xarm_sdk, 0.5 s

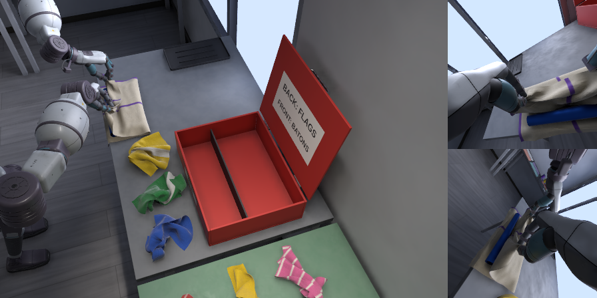R 647 -37 133, 41 2 -91, -1 100 2, 0, tips 23 54 150, 30 72 154, 6 68 152. L 665 168 120, 17 5 -98, -96 -23 -18, 0, tips 21 -53 151, 28 -71 155, 6 -66 153. Base. Camera 737 -1238 1254, 20 59 -78, 95 -32 0
right.set_servo_cartesian([647.1, -36.6, 132.7, 178.7, 24.1, 179.9])
right.set_gripper_position(0)
right.move_thumb(22.9, 54.5, 150.1)
right.move_index(30.4, 71.7, 154.0)
right.move_middle(6.2, 67.5, 152.1)
left.set_servo_cartesian([665.1, 167.6, 120.2, -169.6, 0.4, -76.6])
left.set_gripper_position(0)
left.move_thumb(21.5, -53.4, 151.5)
left.move_index(28.2, -70.9, 154.6)
left.move_middle(6.0, -65.9, 152.5)
base.move(0.0, 0.0, 0.0)

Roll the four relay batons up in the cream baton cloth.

right.set_servo_cartesian([612.3, -36.5, 80.6, 178.7, 24.2, 179.9])
right.move_thumb(24.7, 74.4, 141.0)
right.move_index(29.3, 53.8, 146.8)
right.move_middle(6.5, 62.8, 149.9)
left.set_servo_cartesian([629.2, 168.2, 73.9, -166.0, 0.8, -77.7])
left.move_thumb(24.7, -77.0, 141.2)
left.move_index(28.6, -50.5, 146.3)
left.move_middle(6.5, -60.0, 149.4)
base.move(0.1, 0.0, 0.0)
